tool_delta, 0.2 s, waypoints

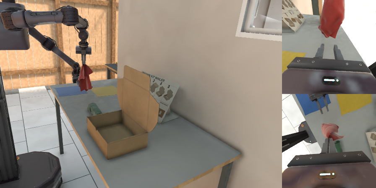R -419 329 1522, -7 99 14, 97 4 24, 3. L -481 555 1654, 47 24 -85, -88 0 -48, 32. Base. Camera 1461, 2 34 94, 100 -6 0

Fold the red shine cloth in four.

R500500497500500509503 L502499500500501500500 B500500500
